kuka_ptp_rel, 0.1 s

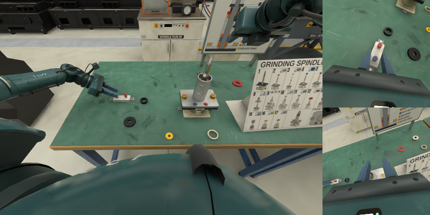R joints 93 37 -71 108 -124 83 58, 567 -106 343, 75 14 -65, 18 -98 -1, 34. L joints 63 71 -84 75 -40 54 -87, 503 376 54, 32 -67 -67, -90 -44 0, 29. Torso joints 430. Base. Head 15 50. Camera 103 20 503, 62 17 -77, 26 -97 0

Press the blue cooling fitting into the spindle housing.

L: PTP_REL {A1 -0.57, A2 -0.31, A3 -0.02, A4 -0.57, A5 0.42, A6 -0.17, A7 -0.79}
